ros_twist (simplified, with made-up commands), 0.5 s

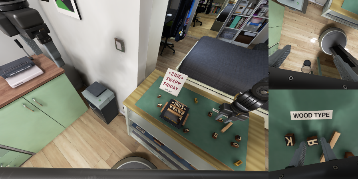R 399 -517 33, 0 0 -100, -43 -90 0, 37. L 410 270 449, 0 0 -100, -52 -86 0, 110. Camera 127 1 633, 64 1 -77, 1 -100 0

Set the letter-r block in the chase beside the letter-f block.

right_twist: {linear: {x: 0.001, y: -0.001, z: 0.005}, angular: {x: 0.00, y: 0.00, z: 0.00}}
right_gripper: {position: 0.013}
left_twist: {linear: {x: 0.000, y: 0.000, z: 0.000}, angular: {x: 0.00, y: 0.00, z: 0.00}}
left_gripper: {position: 0.110}
